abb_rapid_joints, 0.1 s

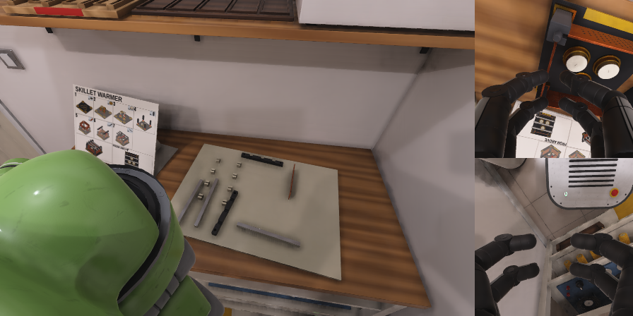R joints -5 -42 -6 135 147 105 62, 172 -190 768, 1 0 -100, 0 100 0, 34, tips 19 -25 130, 18 25 131, -18 25 131, -18 -25 130. L joints 97 -14 66 72 140 146 -13, 100 633 996, 28 20 -94, -69 72 -5, 12, tips 19 14 146, 18 -14 147, -18 -14 147, -18 14 146. Torso joints 749. Base. Head 39 46. Camera 92 52 1597, 54 44 -72, 63 -77 0
T_ROB_R: MoveAbsJ [-4.8,-41.6,-6.3,135.1,146.7,105.2,61.6], vmax, fine, tool0;
T_ROB_R: g_MoveTo 33.6;
T_ROB_R: Set_thumb [18.8,-24.8,130.4];
T_ROB_R: Set_index [18.4,24.7,130.6];
T_ROB_R: Set_middle [-18.4,25.0,130.9];
T_ROB_R: Set_ring [-18.4,-24.8,130.4];
T_ROB_L: MoveAbsJ [97.3,-14.4,65.9,71.8,140.0,146.4,-12.9], vmax, fine, tool0;
T_ROB_L: g_MoveTo 11.6;
T_ROB_L: Set_thumb [18.5,13.8,146.5];
T_ROB_L: Set_index [18.4,-13.9,146.8];
T_ROB_L: Set_middle [-18.4,-14.0,146.9];
T_ROB_L: Set_ring [-18.4,13.9,146.2];
Set_torso [748.8];
Set_base [0.0,0.0,0.0];
Set_head [39.2,45.9];

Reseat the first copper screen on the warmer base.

T_ROB_R: Set_index [18.4,24.7,130.7];
T_ROB_R: Set_ring [-18.4,-24.7,130.4];
T_ROB_L: MoveAbsJ [96.7,-12.1,67.9,67.7,131.1,152.1,-3.6], vmax, fine, tool0;
T_ROB_L: g_MoveTo 11.7;
T_ROB_L: Set_thumb [18.5,13.6,146.5];
T_ROB_L: Set_index [18.4,-13.5,146.7];
T_ROB_L: Set_middle [-18.4,-13.9,147.0];
T_ROB_L: Set_ring [-18.4,13.2,146.5];
Set_base [0.0,0.1,0.0];
Set_head [39.1,45.9];
